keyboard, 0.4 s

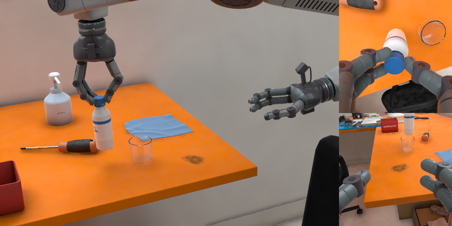R 206 470 1178, -94 17 -28, -28 0 96, 62, tips 0 -40 146, 12 39 147, -12 39 147. L -176 405 1131, 1 100 0, 100 -1 -6, 14, tips 0 17 144, 12 -12 145, -12 -16 146. Camera 578, -1 37 93, 100 4 0

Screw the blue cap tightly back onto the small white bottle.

R> d1 x1 L> a6 f35 s1 q2 x14
